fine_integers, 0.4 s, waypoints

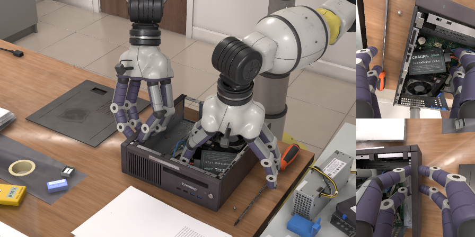R 1000 122 81, 31 22 -93, 11 -98 -19, 11, tips 29 -19 234, 29 18 233, -29 21 233, -29 -6 231. L 934 363 47, -15 -6 -99, 36 -93 0, 202, tips 29 116 234, 29 -115 234, -29 -116 235, -29 116 235. Camera 1924 924 930, -67 -50 -55, -61 79 2
100042,12168,8063,-28904,-1100,-4730,1063,2918,-1854,23355,2948,1768,23326,-2948,2115,23272,-2948,-604,23138,93367,36284,4725,30470,5599,-2469,20170,2909,11561,23441,2948,-11523,23444,-2948,-11554,23489,-2948,11602,23475

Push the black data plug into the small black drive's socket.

99990,12244,8267,-28762,-1052,-4691,0,2930,1040,21865,2948,-2183,21284,-2948,-1599,21436,-2948,2499,21341,93662,36642,4540,30502,5627,-2468,20170,3015,11536,23451,2948,-11512,23452,-2948,-11568,23518,-2948,11502,23452
